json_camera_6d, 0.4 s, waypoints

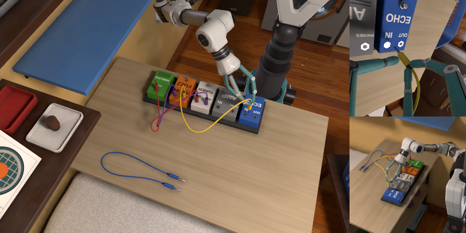R 273 -56 1109, 53 75 39, 55 4 -83, 17, tips 0 -25 200, 8 6 201, -7 5 201. Base. Camera 1842, -2 -53 -84
{"arm": {"position": [0.273, -0.056, 1.109], "rotation": [0.640, -0.660, 0.394, 0.554, 0.040, -0.832], "gripper": 0.017, "thumb": [0.000, -0.025, 0.200], "index": [0.008, 0.006, 0.201], "middle": [-0.007, 0.005, 0.201]}, "base": [0.000, 0.000, 0.000]}

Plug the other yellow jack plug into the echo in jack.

{"arm": {"position": [0.264, -0.048, 1.122], "rotation": [0.640, -0.656, 0.400, 0.558, 0.039, -0.829], "gripper": 0.001, "thumb": [0.000, -0.025, 0.200], "index": [-0.001, 0.005, 0.198], "middle": [0.003, 0.004, 0.197]}, "base": [0.000, 0.000, 0.000]}
